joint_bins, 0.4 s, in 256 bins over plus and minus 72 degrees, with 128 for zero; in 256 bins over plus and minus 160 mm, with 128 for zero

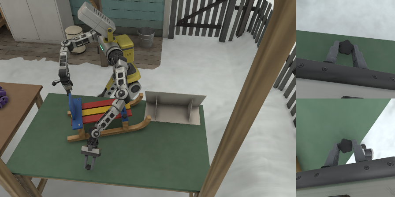R joints 82 1 -100 75 -96 78 65, 436 60 50, 1 0 -100, 17 -98 0, 33. L joints 39 73 -53 51 52 -35 -129, 449 756 53, 42 57 -71, 80 -59 0, 32. Torso joints 333. Base. Camera 439 1540 1318, -31 -65 -69, -91 41 2

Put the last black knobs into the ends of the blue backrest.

142 130 138 134 139 141 130 52 136 140 134 142 133 111 121 0 128 128 128 128
